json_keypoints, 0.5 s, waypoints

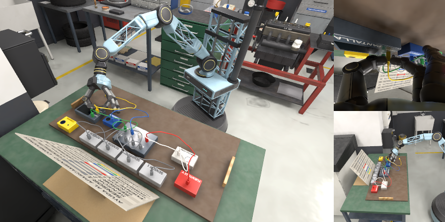R 964 149 65, 41 61 -68, -81 59 4, 5, tips 0 -17 158, 30 95 176, 0 11 160, -30 95 176. Base. Camera 1082 889 704, -44 -58 -68, -83 56 5
{"arm": {"points": [915.3, 75.2, 145.8, 974.4, 141.3, 64.0, 953.9, 156.2, 65.1], "thumb": [0.0, -17.4, 158.2], "index": [30.3, 94.5, 176.0], "middle": [0.0, 11.2, 160.3], "ring": [-30.3, 94.7, 176.0]}, "base": [0.0, 0.0, 0.000]}

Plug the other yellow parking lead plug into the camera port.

{"arm": {"points": [877.1, 21.8, 216.2, 944.0, 79.9, 132.5, 908.8, 104.6, 132.5], "thumb": [0.0, -26.2, 158.2], "index": [30.3, 116.3, 164.5], "middle": [0.0, 22.2, 160.4], "ring": [-30.3, 115.7, 163.4]}, "base": [0.1, 0.0, 0.000]}
